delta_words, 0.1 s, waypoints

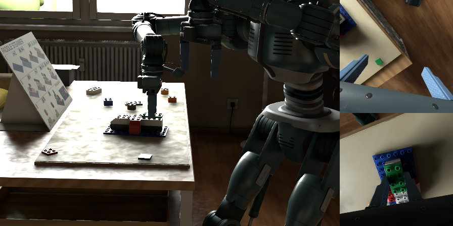R -45 445 1691, 0 100 0, -10 0 -99, 31. L 83 266 1469, 0 100 0, 61 0 -79, 110. Base. Camera 520, 1 25 97, 100 -2 0

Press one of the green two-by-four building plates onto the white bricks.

R down 3 away 1 close 30 B500500500
